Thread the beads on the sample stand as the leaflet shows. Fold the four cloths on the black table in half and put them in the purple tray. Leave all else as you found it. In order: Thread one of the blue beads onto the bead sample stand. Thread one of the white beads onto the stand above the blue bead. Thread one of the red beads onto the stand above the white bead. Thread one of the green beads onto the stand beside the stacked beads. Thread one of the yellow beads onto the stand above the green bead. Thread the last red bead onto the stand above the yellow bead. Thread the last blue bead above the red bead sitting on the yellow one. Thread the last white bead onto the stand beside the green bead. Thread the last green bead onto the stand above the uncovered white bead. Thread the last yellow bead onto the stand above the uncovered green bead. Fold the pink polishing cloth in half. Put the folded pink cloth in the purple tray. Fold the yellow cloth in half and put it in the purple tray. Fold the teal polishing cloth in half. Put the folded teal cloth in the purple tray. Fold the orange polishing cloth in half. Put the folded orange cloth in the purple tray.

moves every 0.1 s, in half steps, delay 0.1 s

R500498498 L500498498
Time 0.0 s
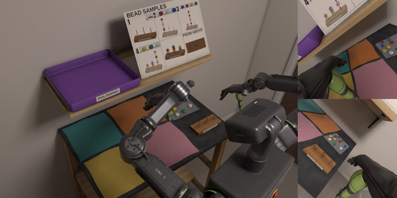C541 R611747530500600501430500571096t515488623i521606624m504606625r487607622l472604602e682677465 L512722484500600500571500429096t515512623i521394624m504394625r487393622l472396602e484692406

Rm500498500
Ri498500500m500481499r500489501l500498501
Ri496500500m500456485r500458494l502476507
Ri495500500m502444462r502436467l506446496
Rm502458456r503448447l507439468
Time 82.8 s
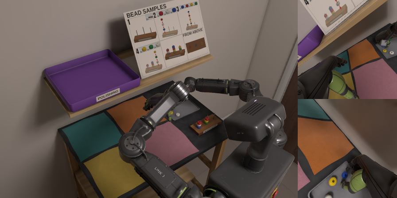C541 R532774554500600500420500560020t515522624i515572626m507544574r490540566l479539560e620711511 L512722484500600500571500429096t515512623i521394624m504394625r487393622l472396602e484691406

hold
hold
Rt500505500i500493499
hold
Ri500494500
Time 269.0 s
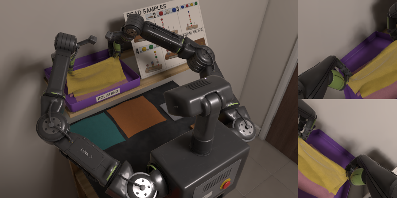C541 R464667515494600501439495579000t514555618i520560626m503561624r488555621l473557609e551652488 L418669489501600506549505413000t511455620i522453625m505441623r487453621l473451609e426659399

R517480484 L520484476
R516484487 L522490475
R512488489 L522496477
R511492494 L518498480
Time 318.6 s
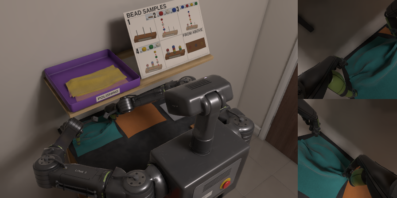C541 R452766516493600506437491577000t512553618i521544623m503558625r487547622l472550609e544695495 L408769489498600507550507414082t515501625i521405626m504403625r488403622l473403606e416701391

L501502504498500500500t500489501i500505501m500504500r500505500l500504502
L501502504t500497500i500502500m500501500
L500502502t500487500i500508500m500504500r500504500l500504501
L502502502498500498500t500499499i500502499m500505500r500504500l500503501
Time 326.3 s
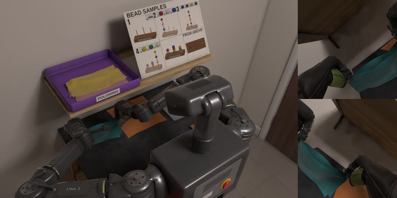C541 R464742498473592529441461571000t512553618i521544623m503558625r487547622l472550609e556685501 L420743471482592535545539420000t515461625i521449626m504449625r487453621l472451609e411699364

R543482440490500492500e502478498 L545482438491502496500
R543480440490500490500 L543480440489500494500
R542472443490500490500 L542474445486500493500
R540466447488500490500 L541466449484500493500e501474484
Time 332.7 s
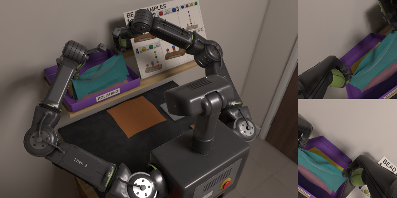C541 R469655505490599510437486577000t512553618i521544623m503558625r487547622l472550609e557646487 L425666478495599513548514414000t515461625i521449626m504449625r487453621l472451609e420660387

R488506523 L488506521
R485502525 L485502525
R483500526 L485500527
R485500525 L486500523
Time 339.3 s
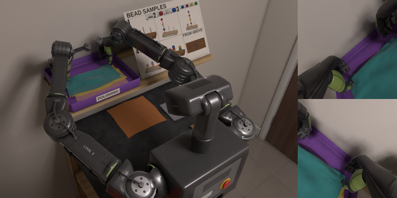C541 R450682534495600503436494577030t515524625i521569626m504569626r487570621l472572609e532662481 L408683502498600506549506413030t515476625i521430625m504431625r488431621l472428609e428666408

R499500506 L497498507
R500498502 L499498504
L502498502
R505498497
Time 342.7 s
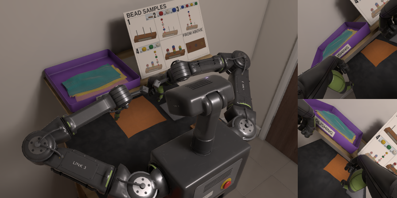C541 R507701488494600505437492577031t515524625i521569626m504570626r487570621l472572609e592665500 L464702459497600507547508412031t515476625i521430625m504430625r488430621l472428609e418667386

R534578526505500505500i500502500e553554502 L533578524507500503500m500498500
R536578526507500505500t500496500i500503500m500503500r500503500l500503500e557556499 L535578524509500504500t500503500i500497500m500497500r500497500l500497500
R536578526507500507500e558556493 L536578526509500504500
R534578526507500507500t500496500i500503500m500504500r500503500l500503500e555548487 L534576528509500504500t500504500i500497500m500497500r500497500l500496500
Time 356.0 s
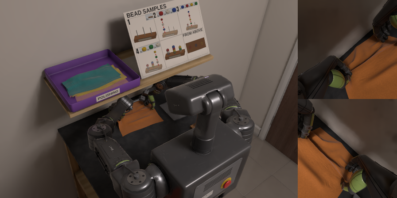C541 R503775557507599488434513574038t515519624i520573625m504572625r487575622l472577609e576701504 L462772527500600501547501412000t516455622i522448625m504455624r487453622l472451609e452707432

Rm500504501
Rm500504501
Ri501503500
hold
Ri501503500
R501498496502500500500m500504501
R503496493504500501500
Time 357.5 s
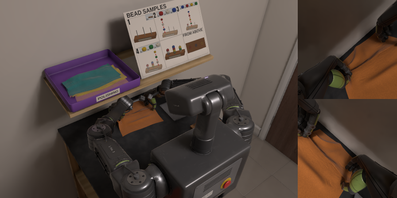C541 R504776556498600500433499575040t515519624i521575625m504575625r487575622l472577609e584700504 L462772528500600501547501412000t516455622i522448625m504455624r487453622l472451609e452708432

hold
R500498498t500504500i500495500m500495500r500494500l500496500
hold
Rt500505500i500495500m500495500r500494500l500496500
Rt500505500i500495500m500495500r500494500l500495500
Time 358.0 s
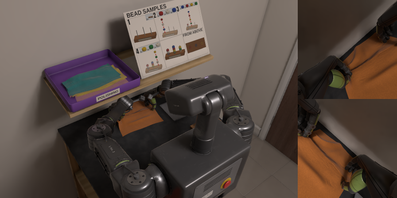C541 R504776556498600500433499575034t515522624i521570625m504571625r487570622l472573609e584700504 L462772528500600501547501412000t516455622i522448625m504455624r487453622l472451609e452708432

Ri500495500m500495500r500494500
Rt500505500i500495500m500495500r500494500l500495500
Rt500506500i500495500m500495500r500494500l500495500
Rt500506500i500495500m500495500r500494500l500494500
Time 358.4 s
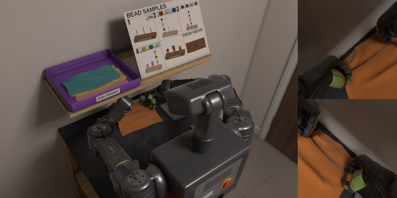C541 R504776556498600500433499575025t515524625i521565626m504565625r487563622l472568609e584700504 L462772528500600501547501412000t516455622i522448625m504455624r487453622l472451609e452708432

Rt500507500i500494500m500495500r500494500l500494500
Rt500507499i500494500m500495500r500494500l500494500
Rt500508499i500494500m500495500r500494500l500494500
Rt500508499i500494500m500495500r500494500l500494500
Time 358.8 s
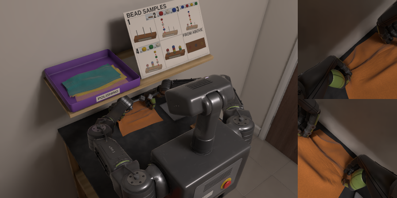C541 R504776556498600500433499575013t515530625i521558626m504559625r487556622l472561610e584700504 L462772528500600501547501412000t516455622i522448625m504455624r487453622l472451609e452708432

Rt500502500i500494500m500495500r500494499l501494500
Ri500494500m500495500r500494499l501494500
Ri500493499m500495500l500494500
Rm500495500l500495500
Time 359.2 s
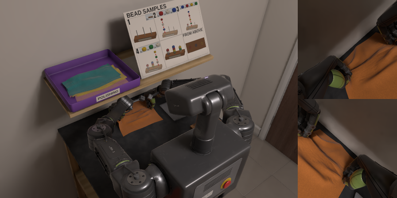C541 R503776556498600500433499575003t515533625i521550626m504552626r487548621l472552610e584700504 L462772528500600501547501412000t516455622i522448625m504455624r487453622l472451609e452708432

Rm500494500
Rt501508498i500498500m500499499
Rt502517495i500494498m500497498
Rt503524492i499490496m500496497
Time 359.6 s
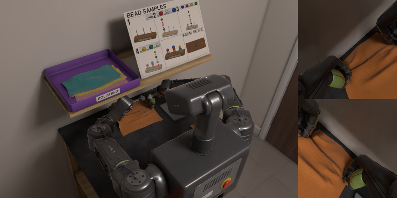C541 R503776556498600500433499575000t515535624i521547625m504549625r487547621l472549610e584700504 L462772528500600501547501412000t516455622i522448625m504455624r487453622l472451609e452708432

Rt502521492i499490495
Rm501495497
Ri497489495
Ri495491496
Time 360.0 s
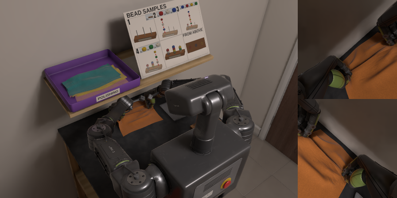C541 R504776556498600500433499575000t514543622i525545624m504549625r487547621l472549610e584700504 L462772528500600501547501412000t516455622i522448625m504455624r487453622l472451609e452708432

hold
hold
Ri498489495
hold
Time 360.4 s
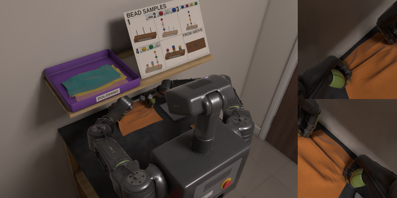C541 R504776556498600500433499575000t512543622i520546624m504549625r487547621l472549610e584700504 L462772528500600501547501412000t516455622i522448625m504455624r487453622l472451609e452708432

Rm500494497
hold
R500494498
R500490498
R499486496
R499482496
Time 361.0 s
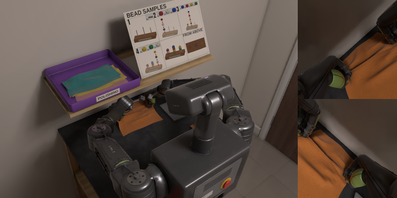C541 R504775556498600500433499575000t511543622i520546624m504550625r487547621l472549610e584699504 L462772528500600501547501412000t516455622i522448625m504455624r487453622l472451609e452708432

R501480496
R501480496
R499484496
R498486498
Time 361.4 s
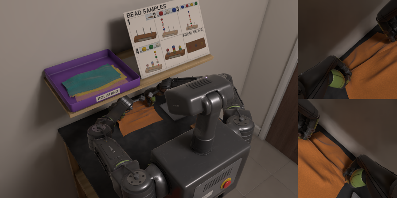C541 R504772556498600500434499575000t511543622i520546624m504550625r487547621l472549610e585698505 L462772528500600501547501412000t516455622i522448625m504455624r487453622l472451609e452708432

Rt506513495i500494497m501495497r500504500l500504500
Rt504504498i501499499m500498498
Rt503497501i502503501m500501500
hold
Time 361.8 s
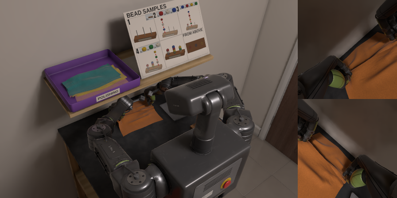C541 R504770556498600500433499575000t512544622i521548625m504550625r487550621l472552610e585697505 L462772528500600501547501412000t516455622i522448625m504455624r487453622l472451609e452708432

Rt502497501
Rm500499500
hold
R501496496t501501499i500498499m500499499
Rt502507498i499496498m500498499
Rt501505499i499498499m500499499r500501500l500501500
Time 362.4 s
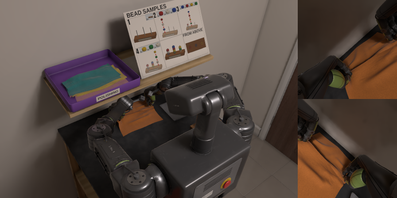C541 R504770556498600500433499575000t514541622i522549625m504550625r487551621l472553610e585697505 L462772528500600501547501412000t516455622i522448625m504455624r487453622l472451609e452708432

R499498494t501499500i500503500m500504500r500505501l500504500
R499498494502502500500t501491502i501512502m500509501r500509500l499508500
R501498494t501493502i500508501m500507500r500506500l500505499
R501496494500502500500t500490501i499510500m501509500r500508500l501507499
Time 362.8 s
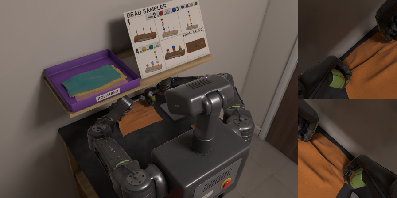C541 R504771555498600501434498575006t514536624i523558626m503557625r487558621l472559609e586697505 L462772528500600501547501412000t516455622i522448625m504455624r487453622l472451609e452708432

Rt500496501i499503500m501504500r500503500l501504500
R501498496t501494500i499506499m500507500r500507500l500508500
R501498494t501497500i499503499m500503500r500503500l500505500
R501498494t501494500i500506499m500506500r500506500l500507500
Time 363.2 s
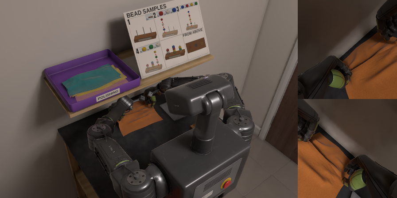C541 R504771555498600500435499576019t515530624i521564625m504564625r487565621l472566609e586697505 L462772528500600501547501412000t516455622i522448625m504455624r487453622l472451609e452708432

R501498496t500497500i500503500m500503500r500503500l500503500
R501498496t500493500i500507500m500507500r500507500l500506500
R503500493t500496500i500503500m500504500r500504500l500503500
R503502493t500493500i500507500m500507500r500507500l500507500
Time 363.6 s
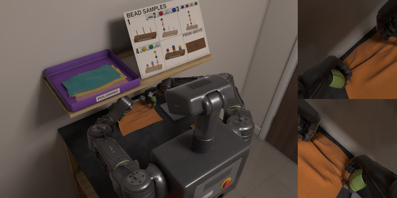C541 R504771554498600500435499576029t515525624i521569625m504569625r487570621l473572609e586697505 L462772528500600501547501412000t516455622i522448625m504455624r487453622l472451609e452708432

R503502493t500496500i500504500m500503500r500503500l500504500
R501502494t500493500i500507500m500506500r501506500l500507500
R501504494t500497500i500503500m500503500r501503500l500503500
R501506496t500496500i500504500m500504500r500504500l500504500
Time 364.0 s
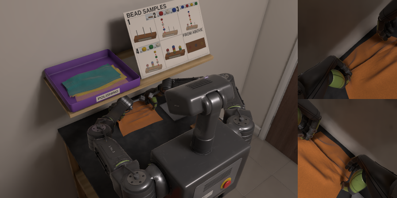C541 R505772554498600500435499576042t515518624i521576625m504575625r487576622l472578609e587698505 L462772528500600501547501412000t516455622i522448625m504455624r487453622l472451609e452708432

R501506496
R499510496m500502500
R499514496r500501500
R500512498
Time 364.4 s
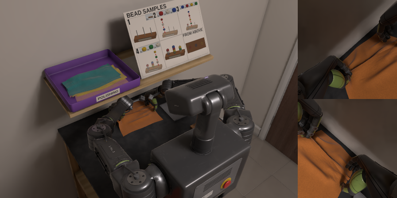C541 R505775553498600500435499576047t515516624i521578625m504578625r487578621l472581609e587699504 L462772528500600501547501412000t516455622i522448625m504455624r487453622l472451609e452708432

R500506498
hold
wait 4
Rt500505500i500495500m500495500r500495500l500495500
hold
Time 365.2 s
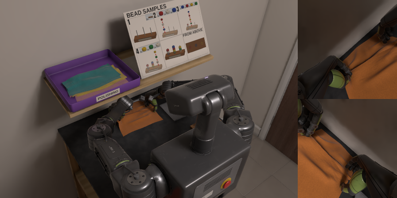C541 R505776554498600500435499576047t515515624i521578625m504578625r487579621l472581609e586700504 L462772528500600501547501412000t516455622i522448625m504455624r487453622l472451609e452708432

Rm500495500r500495500l500495500
Rt500505500i500496500m500495500r500495500l500495500
Ri500496500m500495500r500495500l500495500
Rt500501500i500496500m500495500r500495500l500495500
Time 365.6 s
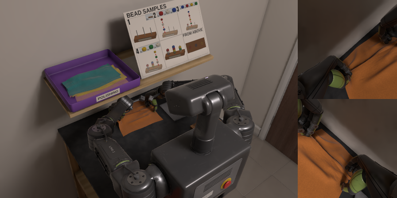C541 R505776553498600500435499576040t515517624i521572625m504572625r487572622l472574609e586700504 L462772527500600501547501412000t516455622i522448625m504455624r487453622l472451609e452708432

Ri500496500m500495500r500495500l500495500
Ri500496500m500495500r500495500l500495500
Ri500496500m500495500r500495500l500495500
Rt500501500i500496500m500495500r500495500l500495500
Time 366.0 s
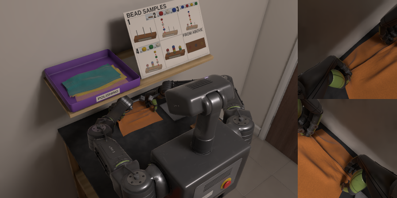C541 R505776554498600500435499576035t515516624i521567625m504566625r487566622l472567609e586700504 L462772528500600501547501412000t516455622i522448625m504455624r487453622l472451609e452708432

Ri500496500m500495500r500495500l500495500
Ri500496500m500495500r500495500l500495500
Ri500496500m500494500r500495500l501495500
Ri500496500m500494499r500495500l501495500
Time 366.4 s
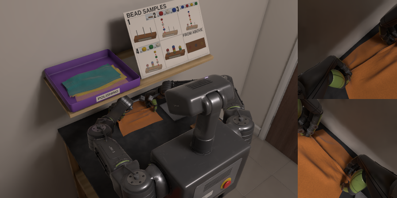C541 R505776554498600500434498576030t515517624i521562625m504562626r487559622l472561609e586700504 L462772528500600501547501412000t516455622i522448625m504455624r487453622l472451609e452708432

Ri500496500m500494499r500495500l500495500
Ri500496500m500494499r500495500l500495500
Ri500496500m500495500r500495500l500495500
Ri500496500m500495500r500495500l500495500
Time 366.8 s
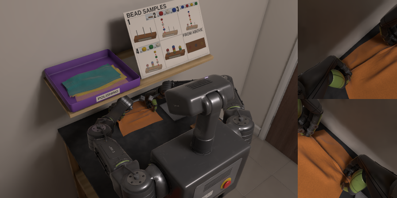C541 R505776554498600500435499576023t515518624i521557625m504555625r487553622l472555609e586700504 L462772528500600501547501412000t516455622i522448625m504455624r487453622l472451609e452708432

Ri500495500m500495500r500495500l500495500
Ri500495500m500495500r500496500
Ri500495500m500494500
Ri500495499
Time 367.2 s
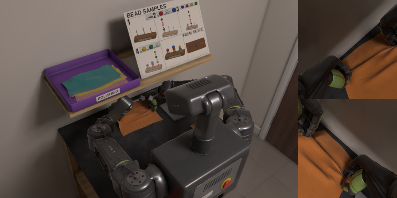C541 R504776554498600500434498576019t515518624i521552626m504551626r487548622l472550609e586700504 L462772528500600501547501412000t516455622i522448625m504455624r487453622l472451609e452708432

Rt501508500i500498499m500498499
Rt501516498i500496498m500497498
Rt500512500i500498500m500498500
Rt500510500m500498500
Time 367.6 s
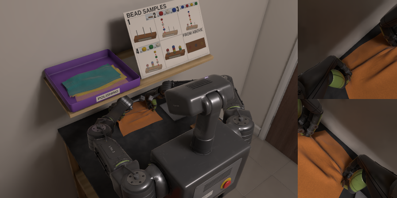C541 R505776554498600500434498576006t515526624i521548624m504548625r487547622l472549609e586700504 L462772528500600501547501412000t516455622i522448625m504455624r487453622l472451609e452708432

hold
Rt500507500
Rt500508500
Rt500507500
Rt500511497i499497499m501497499
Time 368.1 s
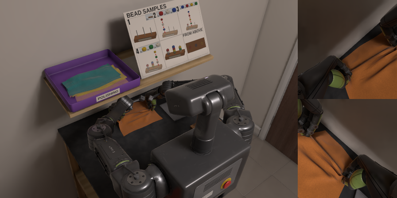C541 R505776553498600500435499576001t515531625i521548625m504547626r487547622l472549609e586700504 L462772527500600501547501412000t516455622i522448625m504455624r487453622l472451609e452708432

Rt501518494i499493497m501496498
Rt502522492i499489496m501494497
hold
hold
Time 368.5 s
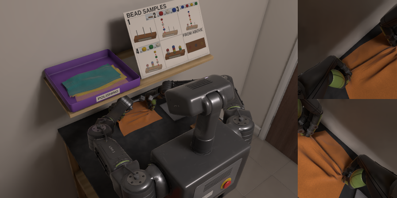C541 R505776554498600500435499576000t516534625i522547625m504547626r487547622l472549609e586700504 L462772528500600501547501412000t516455622i522448625m504455624r487453622l472451609e452708432

hold
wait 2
R501498496502502500500 L499496496
R501494496502502502500e500490500 L499492496502500500500
R501484496e500492502 L501488496504500501500
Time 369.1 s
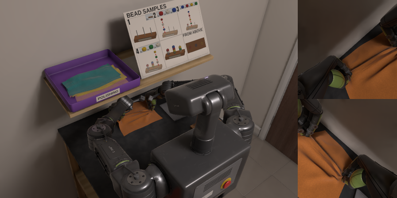C541 R505776553498600501435498576000t516534625i523546624m504548626r487547622l472549609e586700504 L462772527500600501547501412000t516455622i522448625m504455624r487453622l472451609e452708432

R499476496503500504500e506492501 L501486496505500503500
R501472496505502503500 L501486494505500503500
R502468498505502503500 L501482496507500503500
R499470496505500503500 L499484496
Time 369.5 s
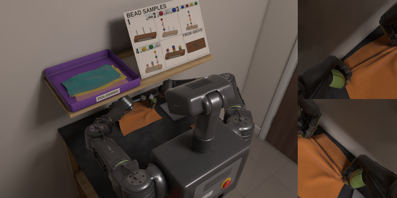C541 R505771553496600503436495577000t516534625i523546624m504547626r487547622l472549609e588697504 L463769527498600505547505412000t516455622i522448625m504455624r487453622l472451609e450707431

R499474496505500503500 L499484496504500501500
R500480498503502504500 L501488496504500501500
R500486498 L501492496502500502500
hold
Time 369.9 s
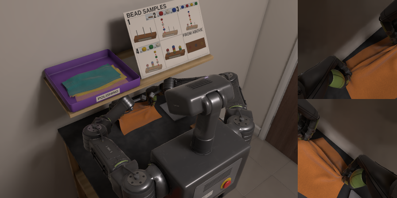C541 R505767553493600506437491577000t516534625i523546624m504547626r487547622l472549609e591696504 L463767527497600508547508412000t516455622i522448625m504455624r487453622l472451609e448705431

hold
hold
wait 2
R501492496502500502500 L499492496504500501500
R501486494507500505500 L501486496507500505500
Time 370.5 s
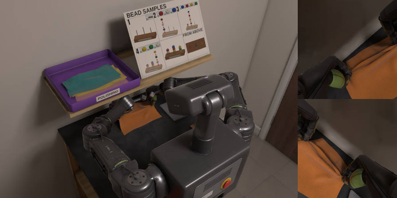C541 R505766553493600506437491577000t516534625i523546624m504547626r487547622l472549609e591696504 L463767527497600508547509412000t516455622i522448625m504455624r487453622l472451609e448705431

R502478491512500508500 L502478491511500506500
R506474489513500512500 L505472487516500507500
R509468484515500513500 L507466484518500509500
R511462482515500511500 L511464482518500509500
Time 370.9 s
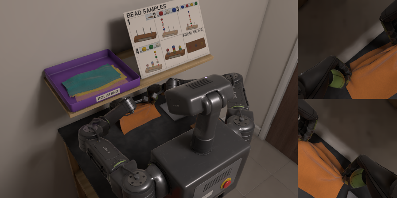C541 R506762552486598514438480576000t516534625i523546624m504547626r487547622l472549609e596696504 L463762526492598518546520413000t516455622i522448625m504455624r487453622l472451609e445704428

R514460479515500511500 L512462477516498509500
R515460475515500511500 L513458475514500509500
R518456470512500510500 L516454470514500509500
R522452465512500510500 L521454463514500507500
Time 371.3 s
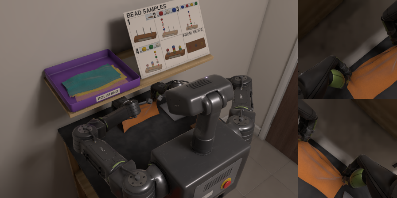C541 R508753548478594525440467573000t515534625i523546624m504547626r487547622l472549609e605697501 L466753522485594530544533417000t516455622i522448625m504455624r487453622l472451609e440702425

R525458460510500508500e540488486 L522460459509500504500
R524464458e536484487 L524464458507500503500
R524468456 L524468456
R524474456 L522474457
